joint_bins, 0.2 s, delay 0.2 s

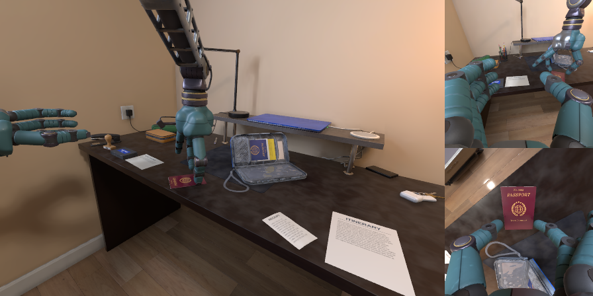R joints -38 93 -26 37 12 62 -27, 777 307 43, 0 2 -100, 56 83 2, 81, tips 0 -57 232, 37 163 207, 0 52 234, -37 163 207. L joints 78 49 4 116 97 79 -99, 521 607 187, 99 -12 -7, -12 -99 -5, 113, tips 0 72 232, 37 -70 235, 0 -70 235, -37 -70 235. Torso joints 127. Camera 284 -178 361, 76 56 -32, 60 -80 3

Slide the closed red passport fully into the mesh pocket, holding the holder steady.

129 130 128 126 128 128 128 99 128 129 128 128 128 128 128 129 128 128 128 128 128 128 128 128 128 128 128 144 128 128 128 128 128 128 128 128 128 128 128 128 128
